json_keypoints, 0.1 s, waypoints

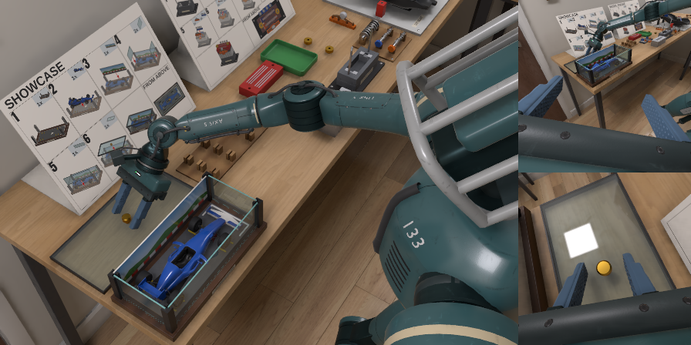R 683 -131 30, 32 57 -76, 87 -49 0, 50. L 266 365 282, 47 -84 -26, -87 -40 -30, 110. Base. Camera 207 585 1109, 16 -63 -76, -97 -23 -1
{"right": {"points": [644.7, -199.1, 121.0, 652.7, -113.3, 30.4, 713.9, -148.1, 30.2]}, "left": {"points": [209.7, 466.1, 312.3, 210.0, 339.1, 262.4, 322.9, 390.7, 300.9]}, "base": [0.0, 0.0, 0.000]}

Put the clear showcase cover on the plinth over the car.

{"right": {"points": [644.7, -198.8, 121.3, 673.7, -125.0, 30.6, 692.6, -135.6, 30.6]}, "base": [-0.6, -0.4, 0.001]}
